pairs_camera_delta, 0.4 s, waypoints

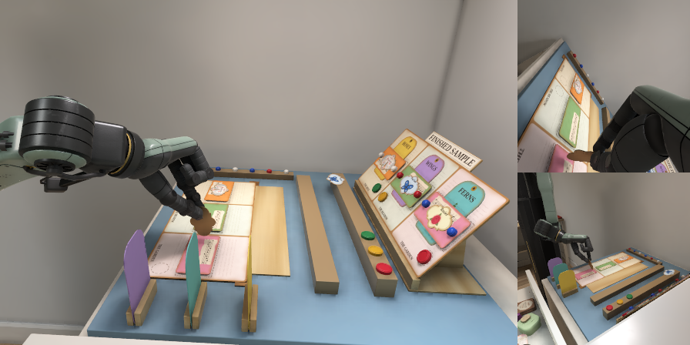R -105 55 606, 49 74 46, 22 -62 75, 0, tips 20 41 148, 23 56 149, 8 54 76, -14 52 67. Camera 378, 4 -93 -37

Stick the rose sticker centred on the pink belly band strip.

position x=-1 y=+26 z=-12 rotation rx=-8.2 ry=+0.2 rz=+1.3 thumb thumb_x=+0 thumb_y=+6 thumb_z=-1 index index_x=+1 index_y=-6 index_z=-2 middle middle_x=+0 middle_y=+0 middle_z=+0 ring ring_x=+0 ring_y=+0 ring_z=+0
